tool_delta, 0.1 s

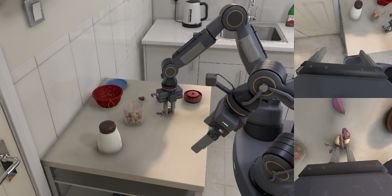R 79 713 1012, 0 100 0, 95 0 33, 22. L 134 460 547, -49 84 24, 43 0 90, 110. Base. Camera 1610, -2 53 85, 100 3 0

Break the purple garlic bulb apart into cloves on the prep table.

R500500500500500500497 L500500500500500500500 B500500500
